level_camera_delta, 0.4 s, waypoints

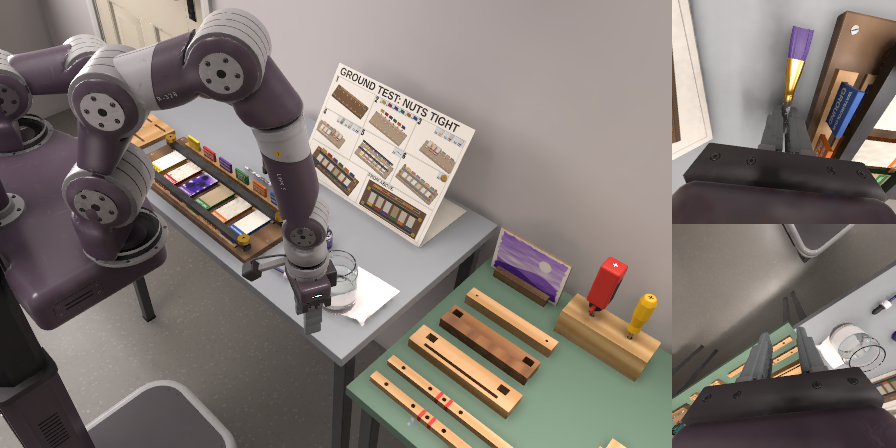R -31 826 663, 0 100 0, -35 0 94, 36. L -109 989 1194, 0 100 0, -72 0 -70, 11. Base. Camera 1828, 1 68 74, 100 -2 0

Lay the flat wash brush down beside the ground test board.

R500500500500500500500 L499506500500501499490 B500500500
